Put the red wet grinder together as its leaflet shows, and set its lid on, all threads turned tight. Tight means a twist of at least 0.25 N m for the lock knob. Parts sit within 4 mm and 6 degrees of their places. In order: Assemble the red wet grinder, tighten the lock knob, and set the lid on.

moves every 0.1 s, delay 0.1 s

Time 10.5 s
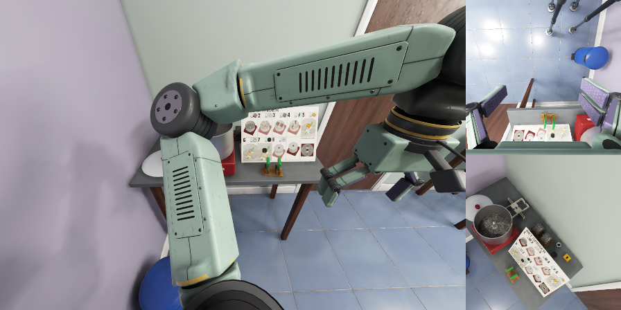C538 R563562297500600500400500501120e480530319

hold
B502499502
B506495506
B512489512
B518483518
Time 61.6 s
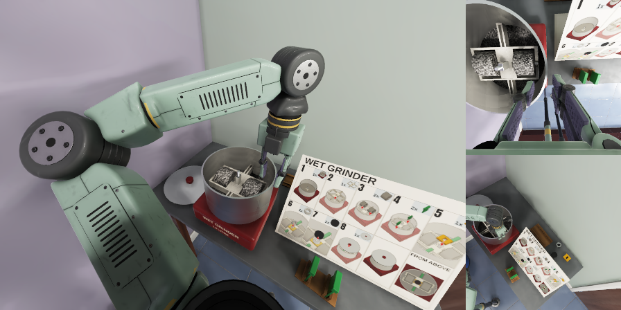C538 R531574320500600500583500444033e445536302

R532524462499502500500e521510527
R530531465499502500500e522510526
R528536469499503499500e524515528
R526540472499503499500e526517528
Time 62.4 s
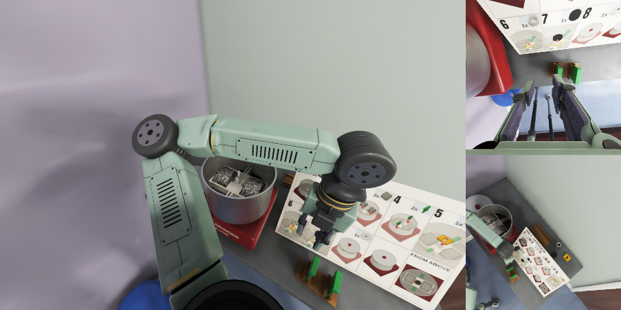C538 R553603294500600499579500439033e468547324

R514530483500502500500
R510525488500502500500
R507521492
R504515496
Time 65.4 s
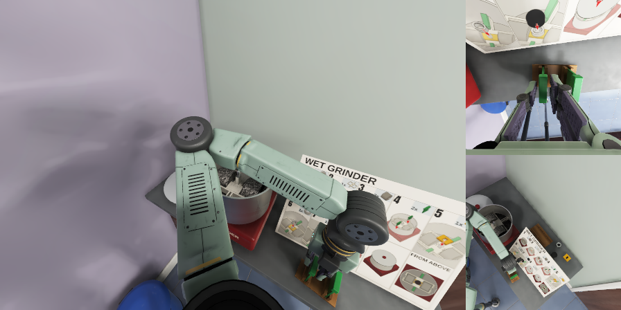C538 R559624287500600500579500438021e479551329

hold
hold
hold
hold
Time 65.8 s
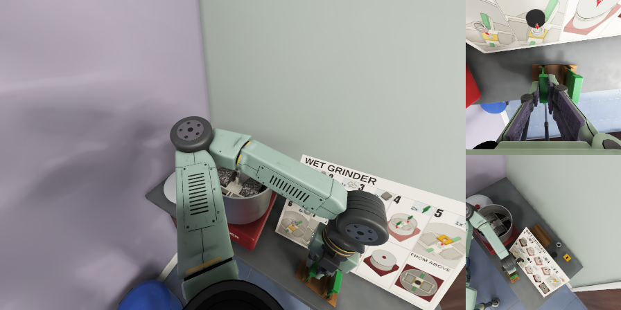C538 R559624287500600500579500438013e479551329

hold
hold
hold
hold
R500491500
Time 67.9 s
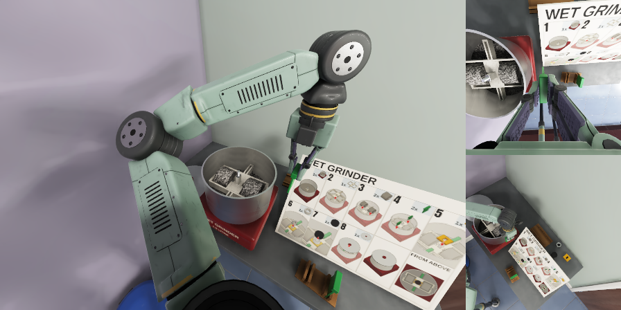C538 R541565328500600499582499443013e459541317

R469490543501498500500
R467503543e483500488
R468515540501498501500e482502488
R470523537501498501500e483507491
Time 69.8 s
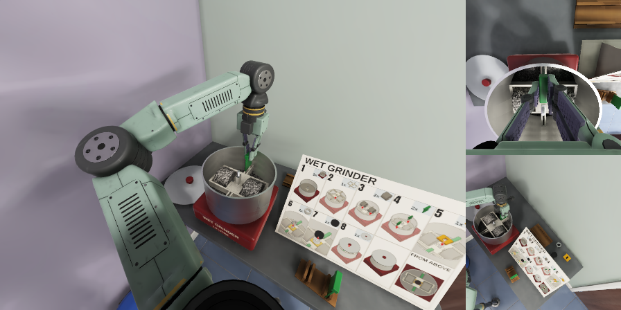C538 R517582360500600500585500447013e446546310

R500505500
R500506500
R500506500
R500506500
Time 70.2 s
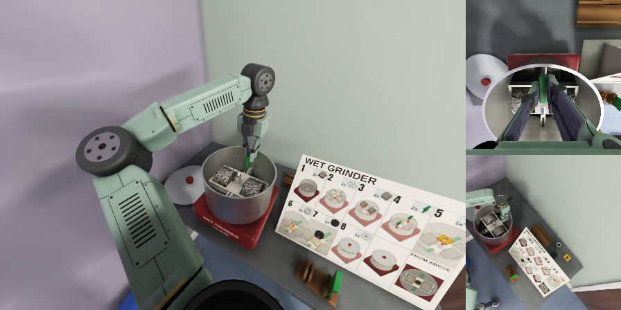C538 R517584359499600500585501448013e446547310

R500505500
R500505500
R500505500
R500506500
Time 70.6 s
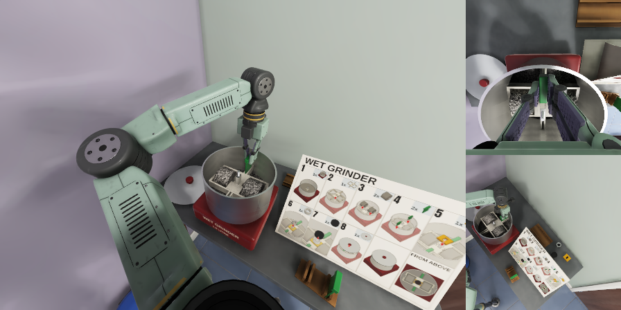C538 R517587360499600500585501448013e445548310

R500506500
R500506500
R500506500
R500506500
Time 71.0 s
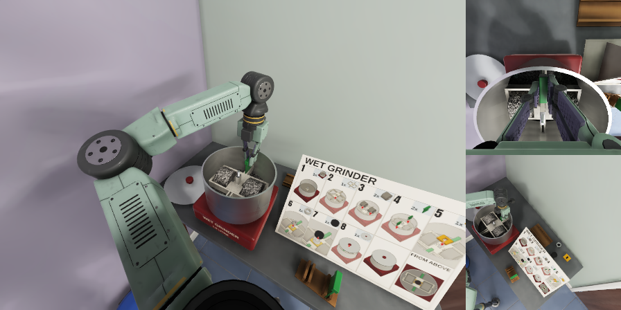C538 R517589360499600500585501448013e445549310

R500506500
R499505500500499500500
R499505500
R500506500
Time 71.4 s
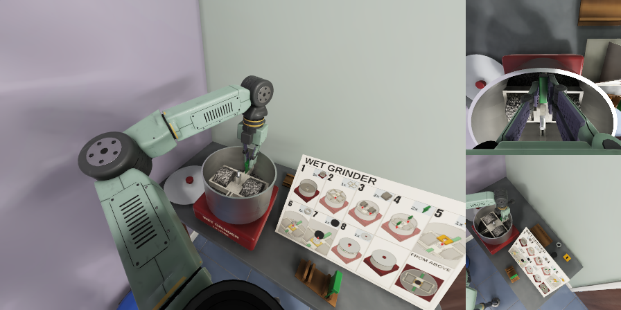C538 R517591360499600500586501448013e445550310

R500506500
R500506500
R499505500
R499506500500499500500
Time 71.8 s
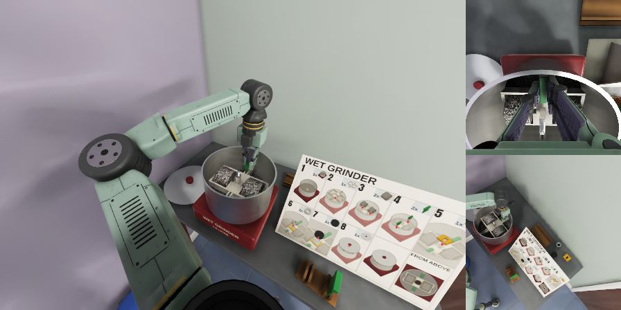C538 R517594360499600500586501449013e444551310

R500506500
R500506500
R500506500
R500504500
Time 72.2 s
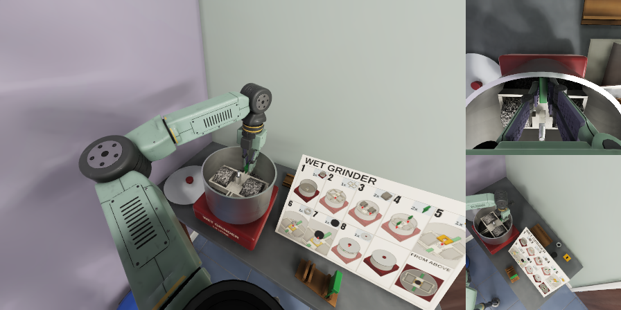C538 R517596359499600500586501450013e444552310

R500502500
R500500500
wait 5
R500499500500500500515
hold
hold
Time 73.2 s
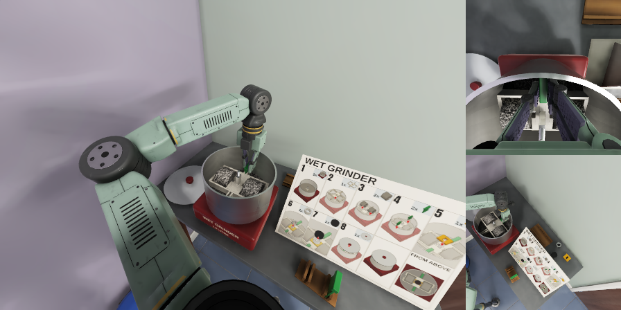C538 R517597359499600500586501450014e444552310

hold
hold
hold
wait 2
R500490500
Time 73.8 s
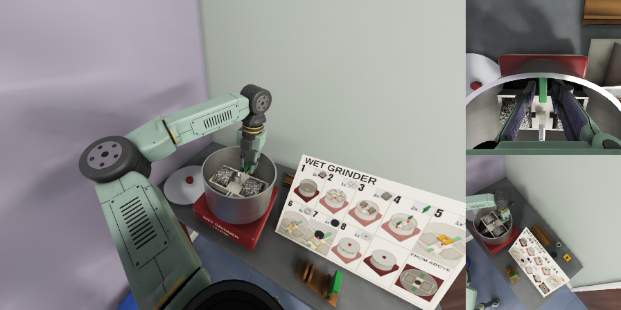C538 R517596359499600500586501450028e444552310

R501480499
R504472490500501500500
R508471478500501500505
R513469466500501500500
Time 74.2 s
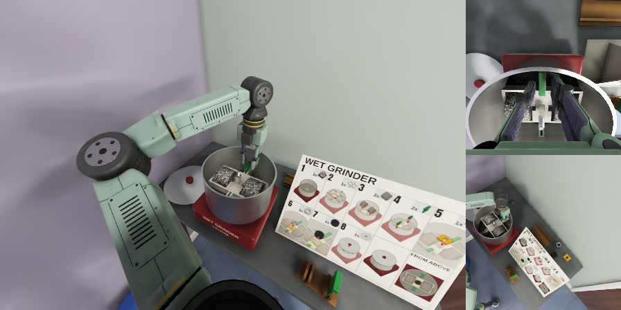C538 R518588357499600500586501449028e444547308

R517469459500502500500
R522472455
R526477453499502500500
R529487453499502500500
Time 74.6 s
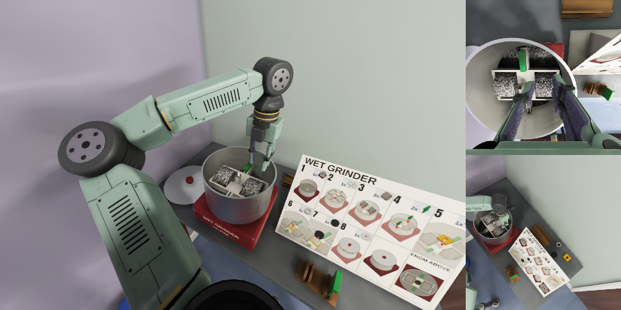C538 R524577343499600501585501447033e445541306

R533496453499502500500
R534507455499502500500e516499514
R534515456499502499500e520508522
R533524457499502499500e522509523
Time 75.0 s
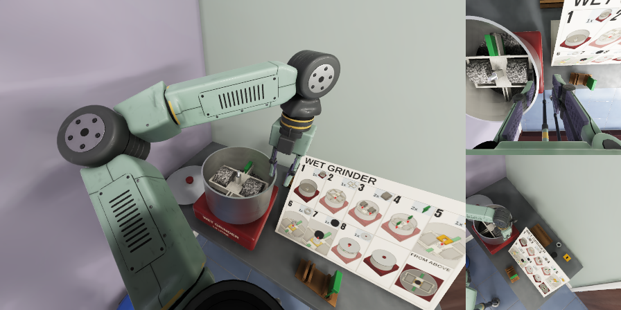C538 R536575324499600501583501445033e451536307

R532528459499502499500e526512525
R530531461499502499500e528511524
R528533463499502499500e532515525
R527535463e536516525
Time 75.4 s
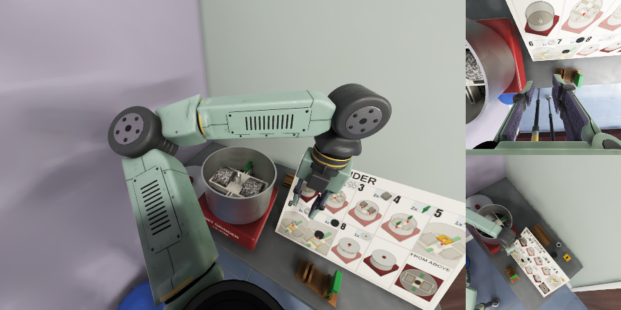C538 R551587305499600500582501442033e464541319

R527537463499502499500e541521527
R526537464500502499500e544520525
R524535466500502499500e543513518
R521532470500502499500e538505511
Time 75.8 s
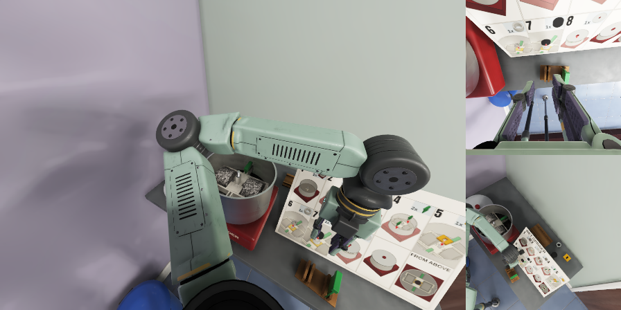C538 R560600292500600500580500440033e477546327

R518527474
R514522479499501499500
R511518484
R506513491
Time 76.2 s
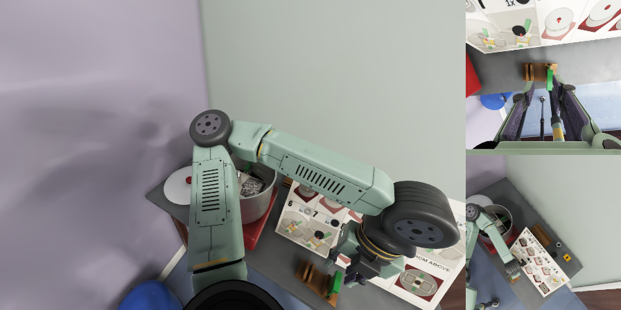C538 R568612281500600500579500439033e492547330

R503509496500501500500
R501505499
hold
hold
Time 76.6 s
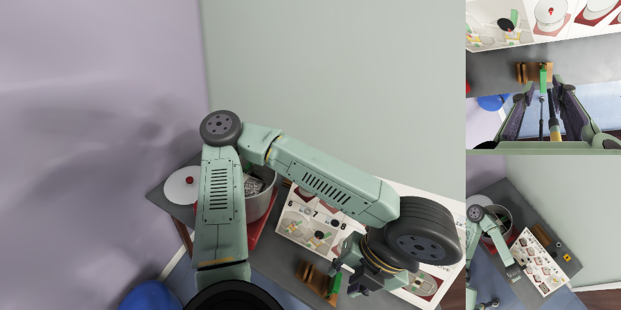C538 R570616278500600500579500438033e496548331

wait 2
R500501501
R500504501
R500505501
R500505500
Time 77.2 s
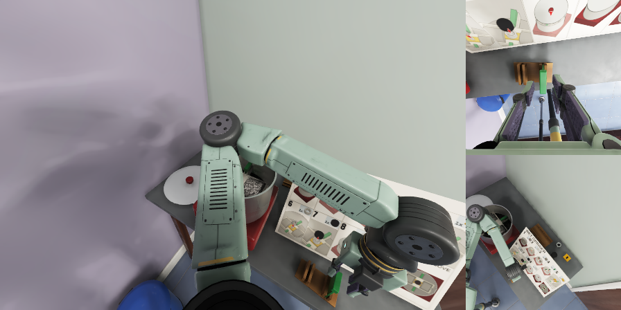C538 R570617279500600500579500438033e496548331

R500505500
R499506500500499500500
R499506500
R500505500
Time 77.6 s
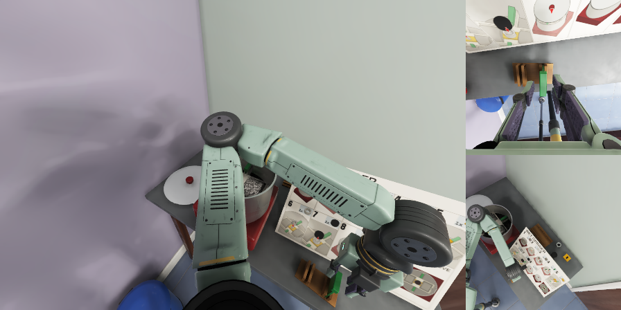C538 R569619279500600500579500438033e496549331

R500505500
R500506500
R500506500
R500505500
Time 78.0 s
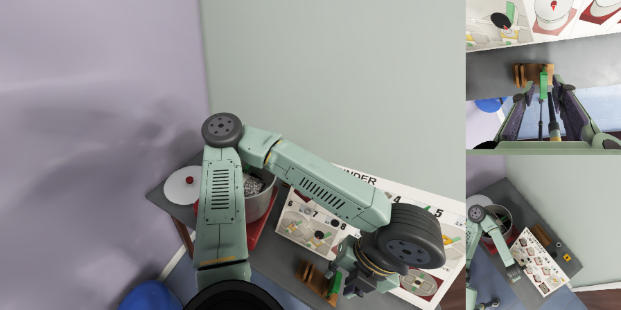C538 R569622279500600500579500439033e497550332

R500505500500500500491
R500506500
R500505500
hold
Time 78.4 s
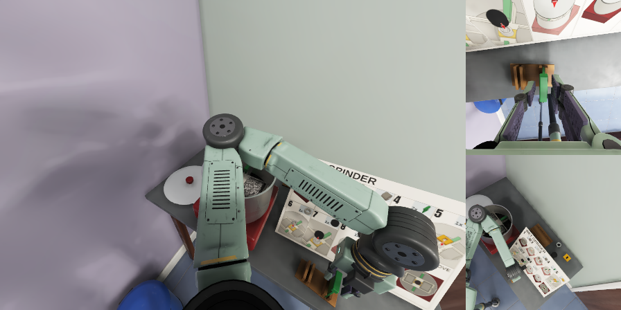C538 R569624279500600500579500439026e497550332

hold
R500500500500500500476
hold
hold
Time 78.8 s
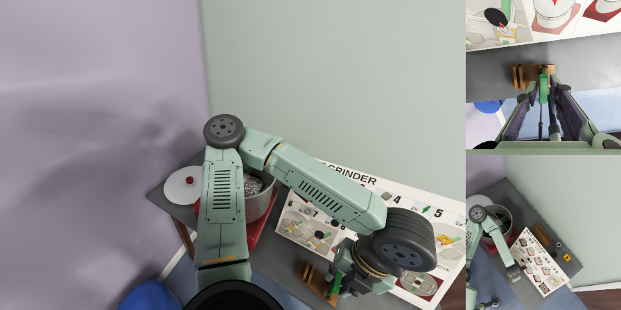C538 R569624279500600500579500439021e497551332

hold
hold
hold
hold
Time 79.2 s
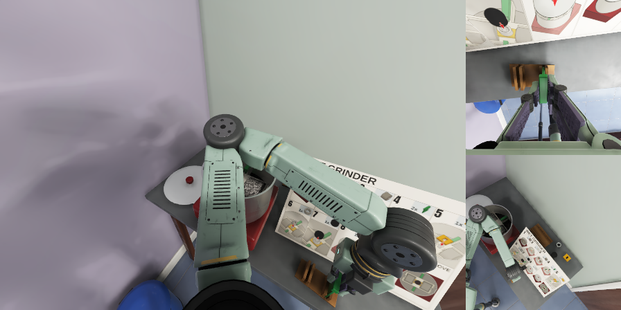C538 R569624279500600500579500439013e497551332

hold
R500490500
R500479500
R499467501e494490495
